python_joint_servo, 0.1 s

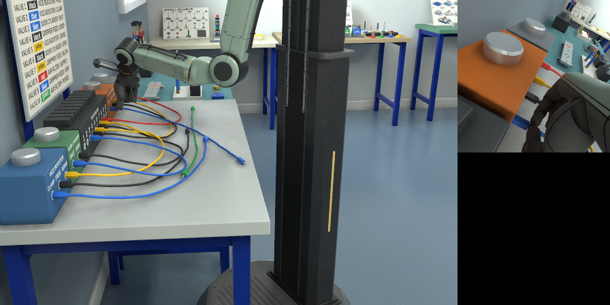R joints 47 7 96 -29 -79 70, 379 -449 898, 18 -6 -98, -41 -91 -2, 0, tips 23 44 128, 25 64 130, 8 52 84, -13 49 75. Torso joints 768. Base. Camera 803 1235 1357, -42 -84 -35, -89 46 -1
arm.servo_j([0.827, 0.119, 1.674, -0.510, -1.379, 1.222])
arm.gripper.move(0.000)
arm.move_thumb(0.023, 0.044, 0.128)
arm.move_index(0.025, 0.064, 0.130)
arm.move_middle(0.008, 0.052, 0.084)
arm.move_ring(-0.013, 0.049, 0.075)
torso.move(0.768)
base.move(0.000, 0.000, 0.000)

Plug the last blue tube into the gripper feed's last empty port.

arm.servo_j([0.827, 0.117, 1.675, -0.510, -1.378, 1.221])
arm.gripper.move(0.006)
arm.move_thumb(0.022, 0.038, 0.129)
arm.move_index(0.024, 0.074, 0.130)
arm.move_middle(0.007, 0.053, 0.088)
arm.move_ring(-0.013, 0.049, 0.079)
